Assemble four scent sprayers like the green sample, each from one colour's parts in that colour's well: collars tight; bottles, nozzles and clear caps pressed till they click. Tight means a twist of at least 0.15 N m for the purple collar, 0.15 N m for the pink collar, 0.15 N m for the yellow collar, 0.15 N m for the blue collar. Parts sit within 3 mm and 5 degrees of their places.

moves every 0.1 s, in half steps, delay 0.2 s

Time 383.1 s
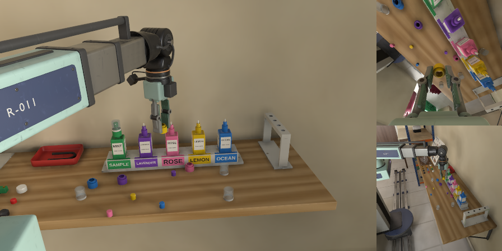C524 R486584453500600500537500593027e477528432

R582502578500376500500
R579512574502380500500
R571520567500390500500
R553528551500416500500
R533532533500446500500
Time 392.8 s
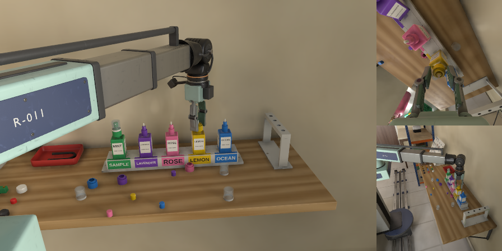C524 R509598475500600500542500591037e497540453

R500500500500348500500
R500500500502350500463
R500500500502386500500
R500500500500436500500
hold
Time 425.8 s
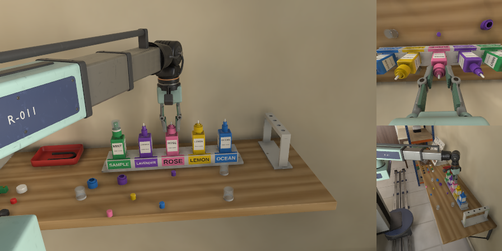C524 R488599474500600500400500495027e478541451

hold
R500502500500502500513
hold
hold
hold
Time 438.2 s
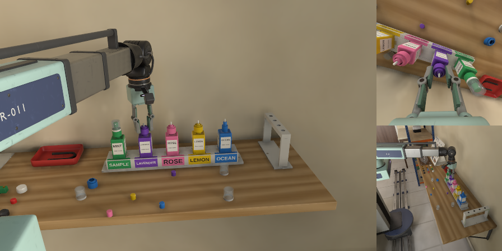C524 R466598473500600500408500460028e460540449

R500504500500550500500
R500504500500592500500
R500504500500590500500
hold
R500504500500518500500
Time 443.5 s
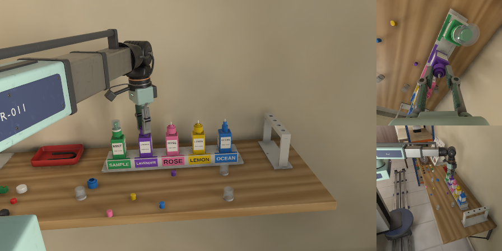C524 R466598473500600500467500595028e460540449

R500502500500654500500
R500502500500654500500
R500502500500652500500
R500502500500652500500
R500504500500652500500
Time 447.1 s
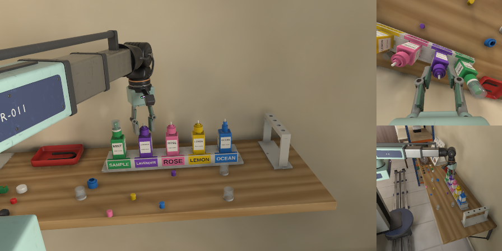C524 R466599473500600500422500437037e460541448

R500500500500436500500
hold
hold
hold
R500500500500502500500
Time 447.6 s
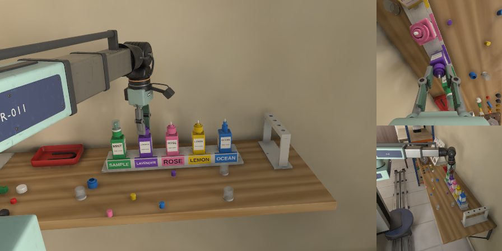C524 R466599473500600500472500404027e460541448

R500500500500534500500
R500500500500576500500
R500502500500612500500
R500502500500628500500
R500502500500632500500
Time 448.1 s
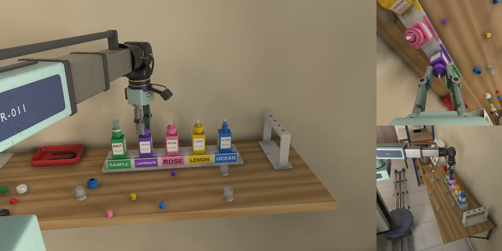C524 R466599473500600500449500414027e460541448

R500502500500630500500
R500502500500598500500
R500502500500556500500
hold
hold
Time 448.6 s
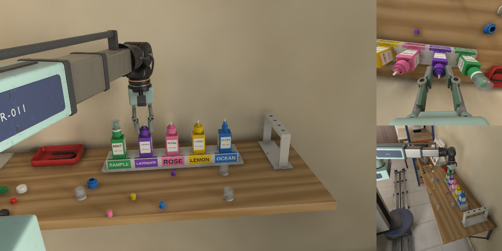C524 R466599473500600500401500483027e460541449

hold
R500502500500502500513
hold
hold
hold
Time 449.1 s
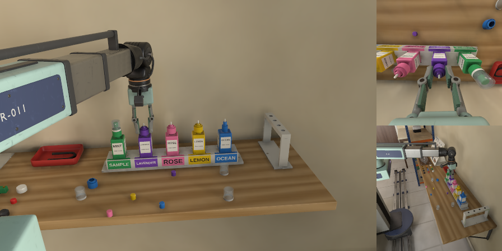C524 R466599473500600500401500488038e460541449

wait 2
R500470500
R498440498500494500500
R486416488500470500500
R468412475500438500500
R453426463500406500500
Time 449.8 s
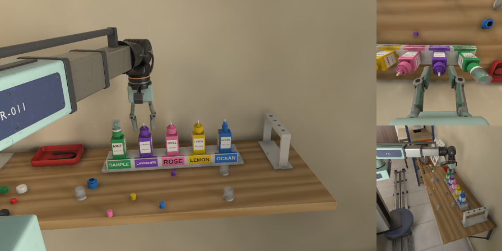C524 R466593472500600500401500486040e459534448

R441444457500386500500
R437468453500374500500
R435482451498370500503
R435492451498368500500
R435498451500368502500
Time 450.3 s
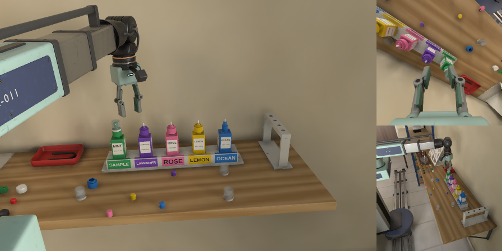C524 R456580464500600500435501424040e449525439

R435510451500368502500
R437524451500368502500
R437548453500372500500
R441572455500378500500
R449598461500396500500
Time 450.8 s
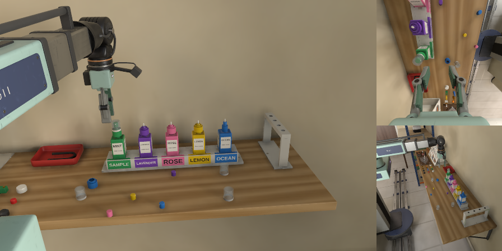C524 R442582454500600500527500404043e437527428

R459614467500414500500
R468626475500432500500
R472626479500442500500
R478608484500456500500
R484582486500466500500
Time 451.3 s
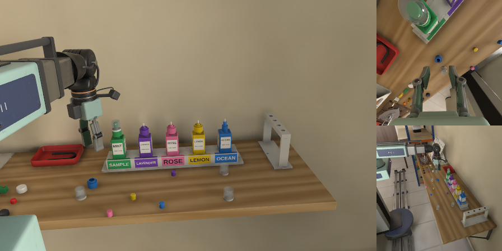C524 R432604446500600500582500443043e429547421

R490550492500480500500
R494528494500488500500
R498512498
hold
hold
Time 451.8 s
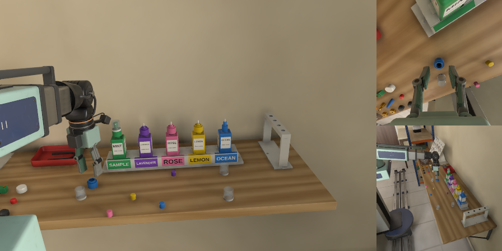C524 R429618444500600500592500461043e427557419

hold
hold
R500518500
R500534500
R500546500
R500544502
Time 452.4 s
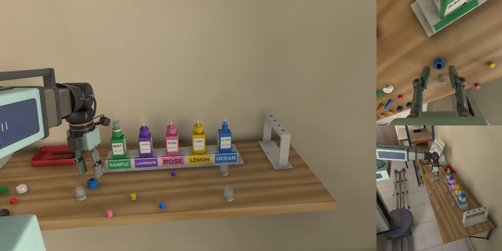C524 R429620444500600500592500461043e428557419

R500530500
R500516500
hold
hold
R500502500500500500460
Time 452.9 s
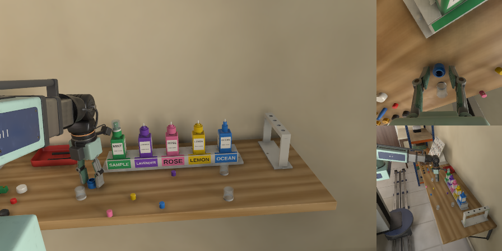C524 R429627444500600500592500461043e428564420

R500500500500500500460
R500500500500500500460
R500500500500500500462
hold
hold
hold
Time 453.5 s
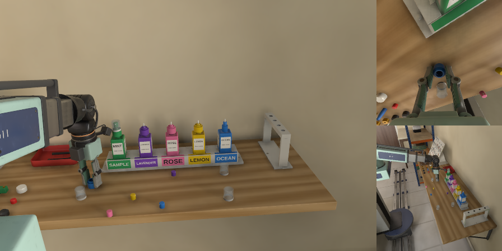C524 R429627444500600500592500461027e428564420

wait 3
R500470500
R504436502500498500500
R518402506500486500500
R536386513500472500500
R554380517498458500500
R566380521498450500500
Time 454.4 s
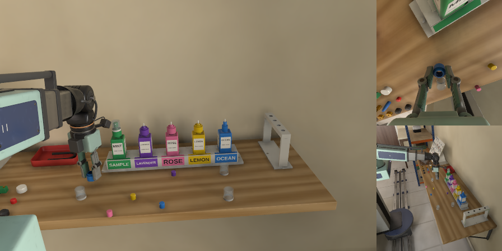C524 R430619444500600500593500463027e428557420

R578386524500440500500
R587394528500432500500
R601410532500422500500
R611426538500412500500
R623446540500404500500
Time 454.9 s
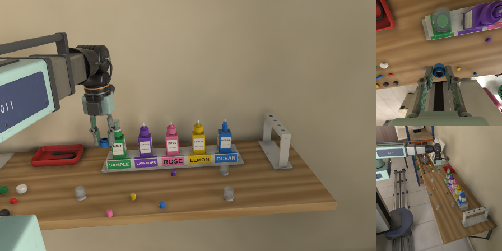C524 R444594449500600500600500499027e440537424

R629462543500400498500
R633476543500398498500
R633486543500396498500
R633494543500396498500
R633498545500394500500
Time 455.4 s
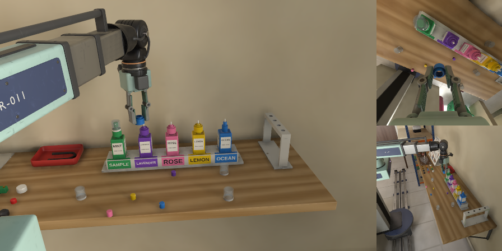C524 R469582457500600500578500563027e462527433

R635502545500394500500
R635504545500394500500
R635506543502394498500
R633508543502394498500
R631512543502396498500
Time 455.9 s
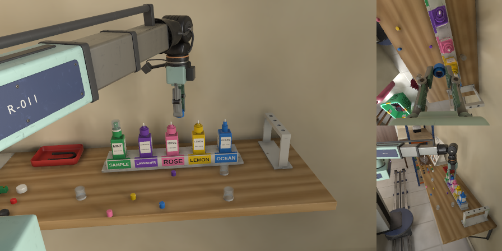C524 R498582466499600499512501599027e487526444

R627518541500400500500
R601524532500420500500
R570530523500444500500
R536526513500468498500
R516516506500484498500
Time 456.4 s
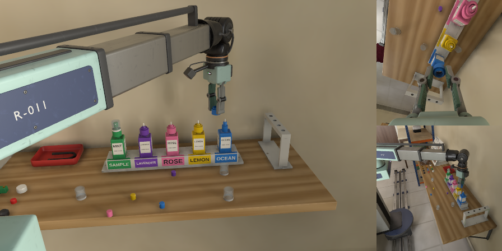C524 R527585476499600500439500579027e515530455

R506506502
hold
hold
R500500500
hold
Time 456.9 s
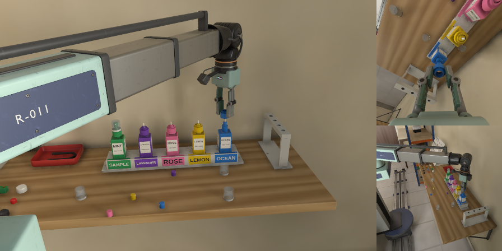C524 R530588477500600500431500573027e516532456

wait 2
R500516500
R500532500500500498500
R500540500
R500534500
R500526500
R500520500
R500512500
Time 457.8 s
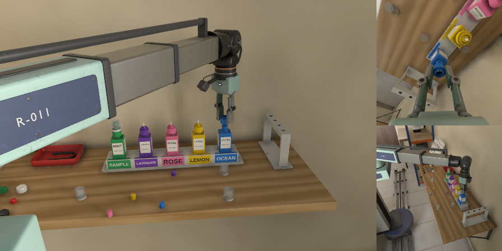C524 R530594477501600500431501573027e516537456

hold
hold
hold
R500504500500500502500
R500506500
R500508500
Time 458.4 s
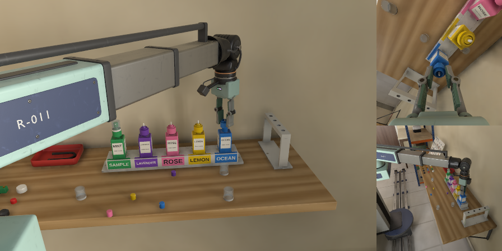C524 R530596477501600500431501573027e516539456

R500508500500508500500
R500506500500550500500
R500504500500598500500
R500504500500634500500
R500504500500648500500
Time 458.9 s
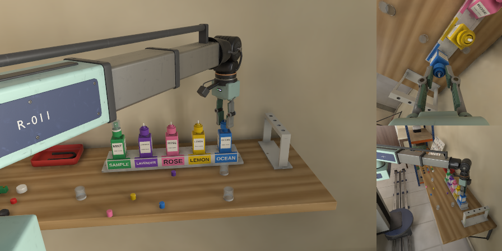C524 R530597477500600500437500577027e516540456

R500504500500652500500
R500504500500654500500
R500504500500654500500
R500504500500654500500
R500504500500654500500
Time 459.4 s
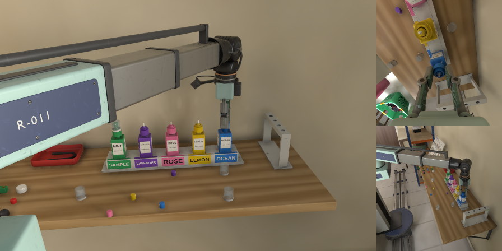C524 R530597477500600500544500590027e516540456

R500504500500654500500
R500504500500654500500
R500504500500654500500
R500504500500654500500
R500504500500654500500
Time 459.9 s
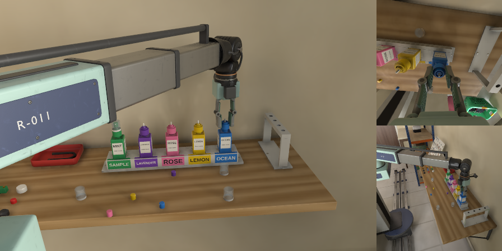C524 R530597477500600500600500500027e517540456

R500504500500654500500
R500504500500654500500
R500504500500654500500
R500504500500656500500
R500504500500656500500
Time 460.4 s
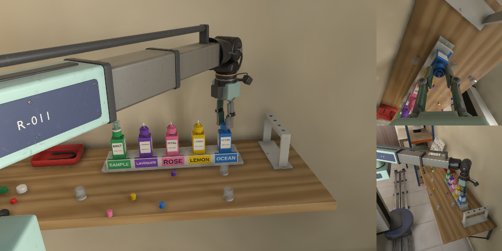C524 R530598477500600500543500410027e517540456

R500504500500654500500
R500504500500654500500
R500504500500654500500
R500504500500654500500
R500504500500646500500
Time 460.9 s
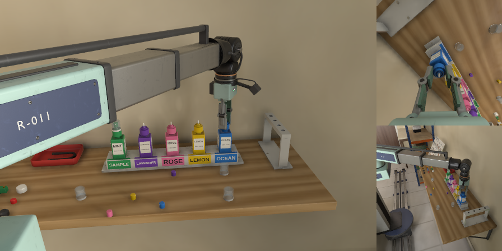C524 R530598477500600500437500422027e516540456

R500504500500604500500
R500504500500556500500
hold
hold
hold
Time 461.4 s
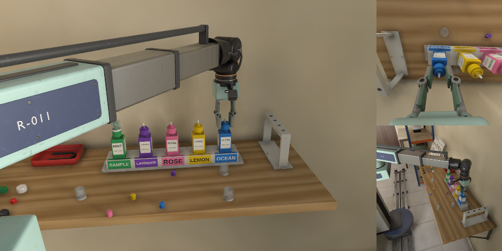C524 R530598477500600500401500490027e516540456

R500504500500550502500
R500504500500592502500
R500504500500590500500
R500504500500554500500
hold
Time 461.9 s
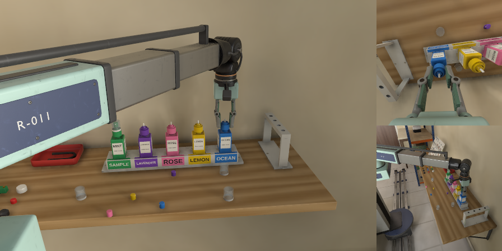C524 R530598477500600500402500521027e516540456

hold
hold
R500504500500500500510
hold
hold
hold
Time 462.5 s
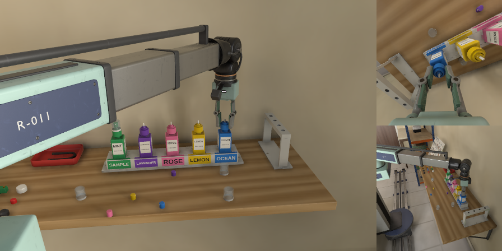C524 R530598477500600500406500535027e516540456

R500500500500492502500
R500498500500450502500
R500500500500402500500
R500500500500366500500
R500500500500352500500
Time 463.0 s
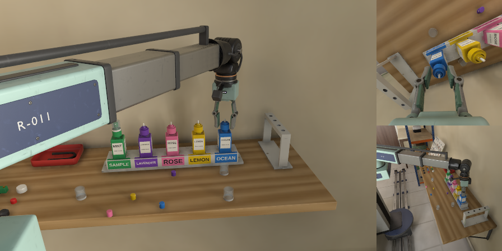C524 R530598477500600500402500521037e517540456

R500500500500348500500
R500500500500346500500
R500498500500346500500
R500500500500346500500
R500500500500348500500
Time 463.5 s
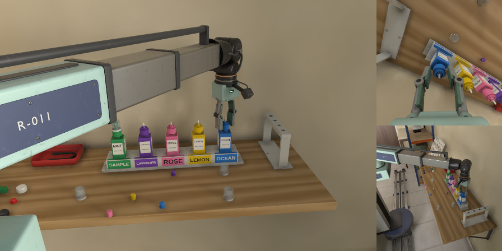C524 R530598477500600500427500431037e517541456

R500500500500348500500
R500500500500348500500
R500500500500348500500
R500500500500348500500
R500500500500348500500
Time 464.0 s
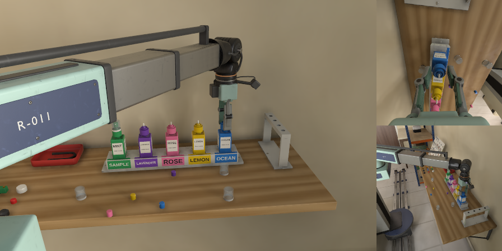C524 R530598477500600500541500409037e516540456

R500500500500346500500
R500498500500346500500
R500498500500346500500
R500498500500348500500
R500500500500348500500
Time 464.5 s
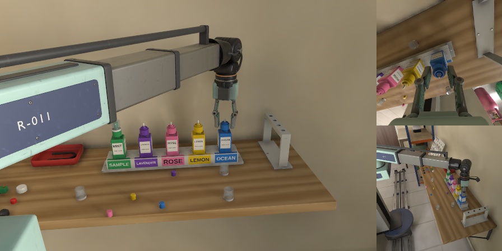C524 R530598477500600500600500497037e517540456

R500500500500348500500
R500500500500348500500
R500500500500346500500
R500500500500346500500
R500500500500346500500
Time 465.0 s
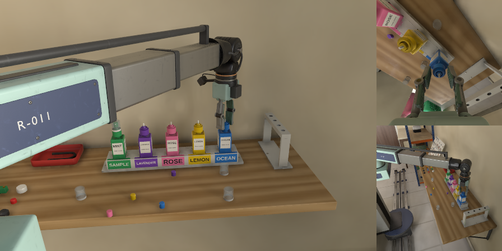C524 R530598477500600500556500583037e517540456

R500500500500348500500
R500500500500356500463
R500500500502398500500
R500500500502446500500
R500500500500482500500
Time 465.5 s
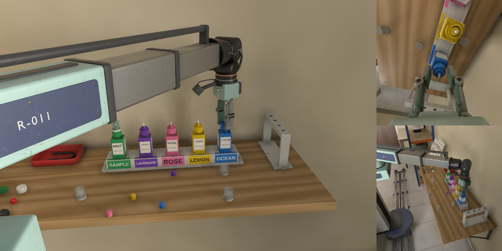C524 R530598477500600500450500587037e517540456

hold
hold
R500500500500508500500
R500500500500550500500
R500502500500598500500
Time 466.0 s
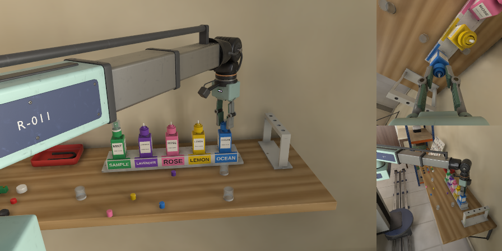C524 R530598477500600500431500572027e516540456

R500502500500634500500
R500502500500648500500
R500502500500652500500
R500502500500654500500
R500502500500654500500
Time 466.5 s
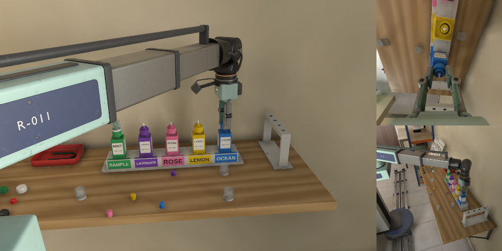C524 R530598477500600500501500600027e516540456

R500502500500652500500
R500504500500652500500
R500504500500652500500
R500504500500654500500
R500504500500654500500
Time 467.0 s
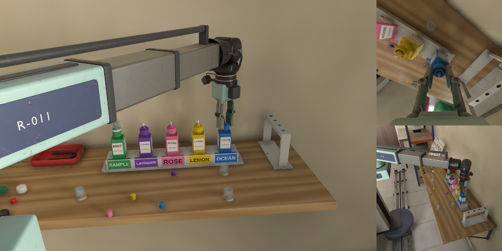C524 R530598477500600500591500542027e516540456

R500504500500654500500
R500504500500652500500
R500504500500652500500
R500504500500652500500
R500504500500654500500
